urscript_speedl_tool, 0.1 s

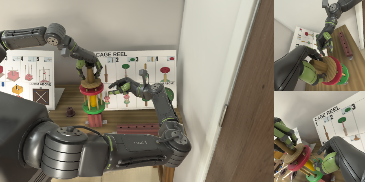R -106 638 860, -94 34 -6, -6 1 100, 13, tips 15 28 124, 15 68 126, 6 44 74, -10 40 66, -22 39 60. L -193 563 854, -1 100 0, -94 -1 -35, 37, tips 15 -21 125, 24 -72 126, 6 -73 125, -10 -41 61, -22 -39 56. Base. Camera 836, 1 60 80, 100 -1 0

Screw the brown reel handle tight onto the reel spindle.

speedl(in_tool([0.000, 0.000, 0.000, 0.00, 0.00, 0.00]), a=5) # right
rq_move(221) # right
set_thumb([0.000, 0.000, 0.000]) # right
set_index([0.000, 0.000, 0.000]) # right
set_middle([0.000, 0.000, 0.000]) # right
set_ring([0.000, 0.000, 0.000]) # right
set_little([0.000, 0.000, 0.000]) # right
speedl(in_tool([-0.005, 0.000, -0.001, 0.05, 0.02, -1.90]), a=5) # left
rq_move(157) # left
set_thumb([0.000, 0.000, 0.000]) # left
set_index([0.000, 0.000, 0.000]) # left
set_middle([0.000, 0.000, 0.000]) # left
set_ring([0.000, 0.000, 0.000]) # left
set_little([0.000, 0.000, 0.000]) # left
set_base([0.000, 0.000, 0.00])
